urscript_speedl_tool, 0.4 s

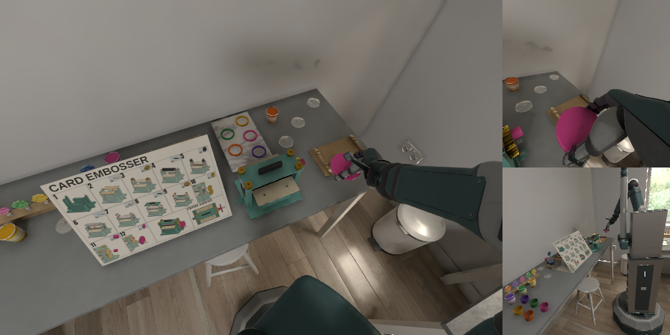R 284 586 367, -33 90 28, 69 3 73, 80, tips 15 0 126, 21 98 126, 4 93 127. Base. Head 48 58. Camera 1618, 0 85 53, 100 0 0

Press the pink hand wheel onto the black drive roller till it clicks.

speedl(in_tool([-0.070, -0.001, 0.184, 0.05, -0.03, -0.03]), a=5)
rq_move(81)
set_thumb([0.000, 0.000, 0.000])
set_index([0.000, 0.000, 0.000])
set_middle([0.000, 0.000, 0.000])
set_base([0.000, 0.000, 0.000])
set_head([0.00, 0.00])
